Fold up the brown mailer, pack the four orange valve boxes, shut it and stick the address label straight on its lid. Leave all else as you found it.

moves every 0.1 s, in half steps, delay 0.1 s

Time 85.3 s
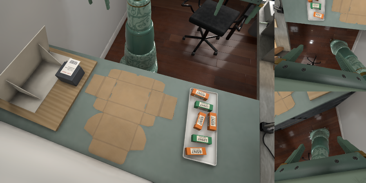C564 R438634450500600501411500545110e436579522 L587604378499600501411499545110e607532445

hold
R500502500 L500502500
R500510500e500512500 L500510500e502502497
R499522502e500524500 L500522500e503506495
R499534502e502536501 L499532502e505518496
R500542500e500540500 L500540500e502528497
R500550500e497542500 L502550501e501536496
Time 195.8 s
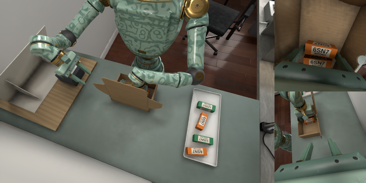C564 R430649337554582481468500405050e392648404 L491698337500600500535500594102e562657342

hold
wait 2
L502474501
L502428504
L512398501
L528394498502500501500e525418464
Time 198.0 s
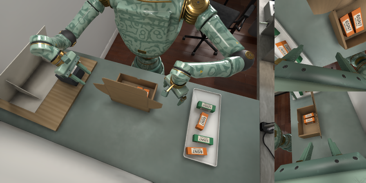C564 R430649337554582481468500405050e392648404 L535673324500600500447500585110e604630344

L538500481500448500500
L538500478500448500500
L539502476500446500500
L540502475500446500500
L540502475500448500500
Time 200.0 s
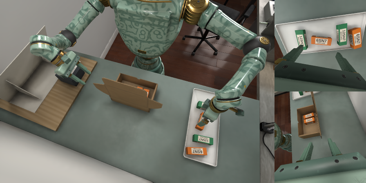C564 R430649337554582481468500405050e392648404 L573678297500600500442500419110e618623355

L509528494
hold
hold
L502498501500500500500
hold
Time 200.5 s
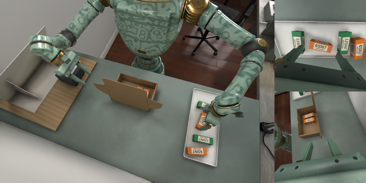C564 R430649337554582481468500405050e392648404 L576685295500600500450500413110e618625355

hold
L497518500
L496536499
L496544499
L498540499
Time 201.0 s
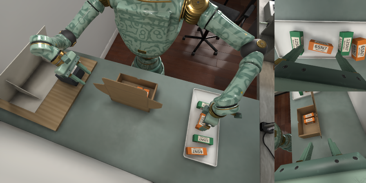C564 R430649337554582481468500405050e392648404 L575689295500600500450500413110e617626354

L499538502
L500534503
L502520501
L500506500
hold
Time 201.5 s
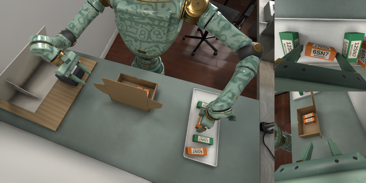C564 R430649337554582481468500405050e392648404 L575698295500600501450500413110e616630354

hold
L502498501500500500497
hold
hold
L499498502498500499497
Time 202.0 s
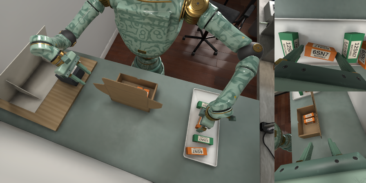C564 R430649337554582481468500405050e392648404 L575698295500600500450500413107e616630354

hold
L500500500500500500497
hold
L500500500500500500497
hold
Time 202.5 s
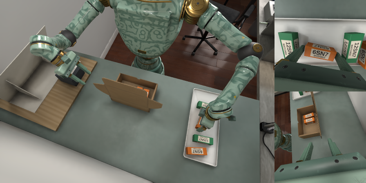C564 R430649337554582481468500405050e392648404 L575699295500600500450500413098e616630354

L500498503500500500497
hold
L500498500500500500497
hold
L500500500500500500497
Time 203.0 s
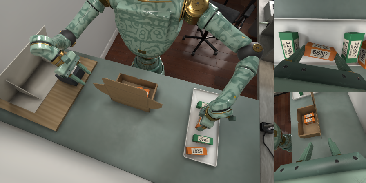C564 R430649337554582481468500405050e392648404 L575698295500600500450500413092e616630354

hold
hold
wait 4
L498446503
L495398507500502500500
L482396514499514502500
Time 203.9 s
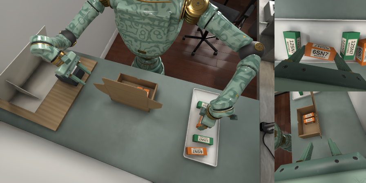C564 R430649337554582481468500405050e392648404 L575691295500600500450500413091e616628354

L471426524500530500500
L463454528500542500500
L462474529502550501500
L458484532502554501500
L456488535500552500500
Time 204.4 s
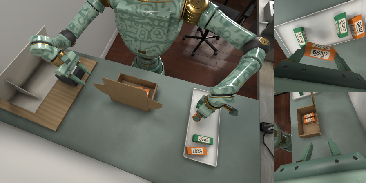C564 R430649337554582481468500405050e392648404 L567677302500600500424500435091e618623354

L455490536501552498500
L455490536501554498500
L455490536500554500500
L453492535502552501500
L455492536502552501500
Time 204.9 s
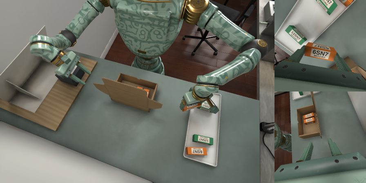C564 R430649337554582481468500405050e392648404 L555674311500600499402500478091e616624352

L453490535500554500500
L452492532500554500500
L454494531500552500500
L451494531500552500500
L450494529501552498500e463518476
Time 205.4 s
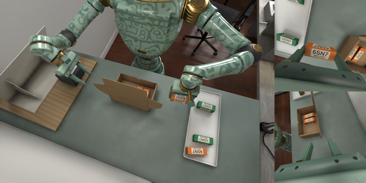C564 R430649337554582481468500405050e392648404 L542672320500600499404500527091e610625348

L449496527503552500500e465518477
L450496526502552501500
L448496525500554500500
L447498523500554500500
L445500522500552500500
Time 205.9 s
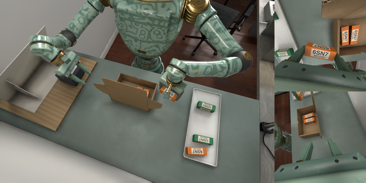C564 R430649337554582481468500405050e392648404 L529672327500600500428500570091e600629342

L446500521500552500500
L446500518500554500500
L446500518500552500500e446522483
L446500518500552500500
L446500518500552500500
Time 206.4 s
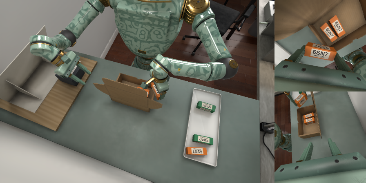C564 R430649337554582481468500405050e392648404 L514672332500600500470500595091e586633336

L443500518499554502500
L442500520499552502500
L442502520500552500500e436520497
L439504520500550500500e433522501
L425508523500540500500e422522503
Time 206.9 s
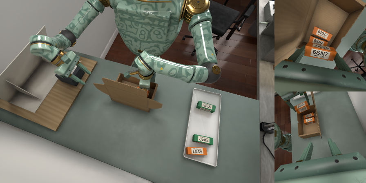C564 R430649337554582481468500405050e392648404 L500672336500600500514500599091e570637333

L414516525500526500500e411524508
L421550522500512500500
L435582515499504502500
L467592506e470584545
L490586500e492580546
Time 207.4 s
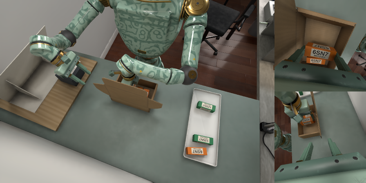C564 R430649337554582481468500405050e392648404 L479685342500600500536499593091e550647338

L501570498e502562538
L503550500e505540528
L503526500e504522515
L502508501
hold
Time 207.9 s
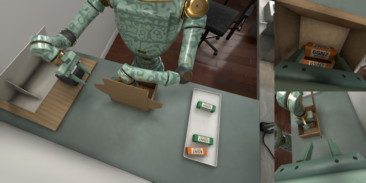C564 R430649337554582481468500405050e392648404 L479698341500600500535500594091e549661346

hold
L500498500
hold
hold
hold
L502500501500500500511
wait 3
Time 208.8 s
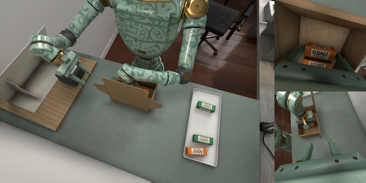C564 R430649337554582481468500405050e392648404 L479698341500600500535500594102e549661346

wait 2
L500496500
L500466503
L502424504
L513400502
L528398495e521414453
